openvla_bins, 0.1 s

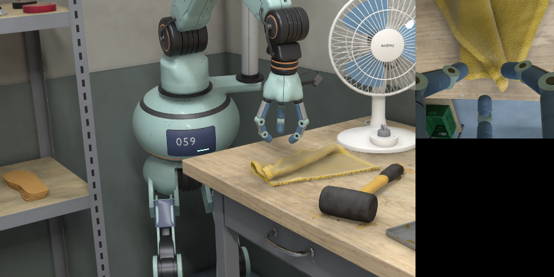R 165 -10 1545, -1 91 41, -9 41 -91, 44, tips 0 -30 147, 26 15 147, -26 15 146. Camera 1337, -5 -96 -28

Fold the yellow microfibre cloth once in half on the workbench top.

128 128 128 128 128 128 78 128 128 128 128 128 128 128 128 128
